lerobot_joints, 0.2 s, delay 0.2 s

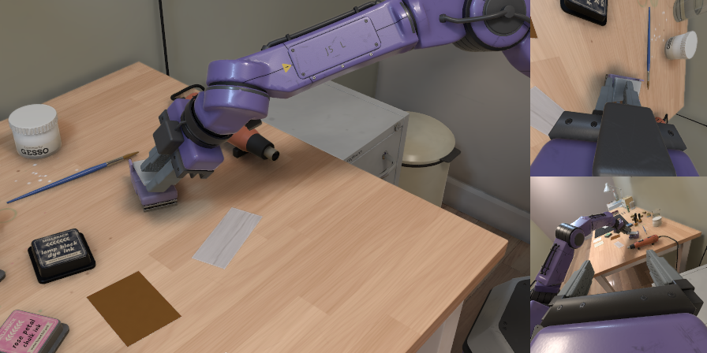R joints 129 55 84 125 125 22 -4, 410 33 287, 28 94 -18, 94 -31 -16, 94. L joints 127 19 -47 56 75 -58 8, 639 632 64, 61 11 -79, 70 -53 47, 22. Torso joints 487. Camera 96 1227 648, 42 -69 -59, -85 -53 1
{"right_j1.pos": 128.8, "right_j2.pos": 54.8, "right_j3.pos": 83.8, "right_j4.pos": 124.5, "right_j5.pos": 124.9, "right_j6.pos": 21.8, "right_j7.pos": -3.6, "right_grip.pos": 100, "left_j1.pos": 127.2, "left_j2.pos": 18.9, "left_j3.pos": -47.0, "left_j4.pos": 56.3, "left_j5.pos": 75.4, "left_j6.pos": -58.0, "left_j7.pos": 8.2, "left_grip.pos": 23, "t1.pos": 487.3}

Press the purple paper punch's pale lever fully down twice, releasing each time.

{"right_j1.pos": 128.7, "right_j2.pos": 54.6, "right_j3.pos": 83.8, "right_j4.pos": 124.3, "right_j5.pos": 124.9, "right_j6.pos": 21.8, "right_j7.pos": -3.6, "right_grip.pos": 100, "left_j1.pos": 126.2, "left_j2.pos": 19.5, "left_j3.pos": -46.0, "left_j4.pos": 56.9, "left_j5.pos": 75.8, "left_j6.pos": -56.3, "left_j7.pos": 6.3, "left_grip.pos": 23, "t1.pos": 487.2}
